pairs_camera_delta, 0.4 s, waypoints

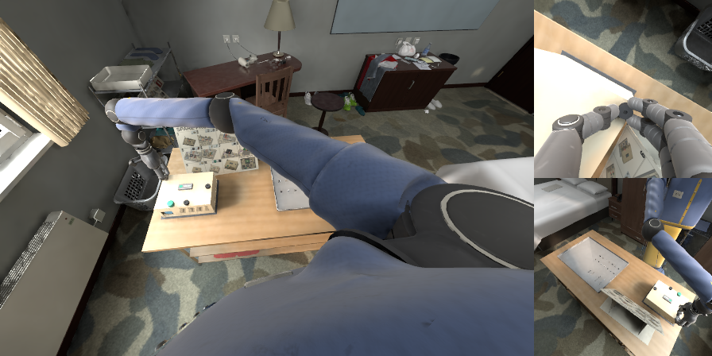R -531 -14 923, 1 60 80, -52 -68 51, 11, tips 0 -17 176, 15 17 177, -15 17 177. Base. Head -26 53. Camera 1650, 0 -60 -80

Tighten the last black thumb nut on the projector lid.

position x=-1 y=-2 z=-1 rotation rx=+0.0 ry=-0.3 rz=-0.2 grip=+10 thumb thumb_x=+0 thumb_y=-7 thumb_z=+1 index index_x=+0 index_y=+6 index_z=+0 middle middle_x=+0 middle_y=+6 middle_z=+0 | base forward=+0 left=+0 turn_left=+0.0
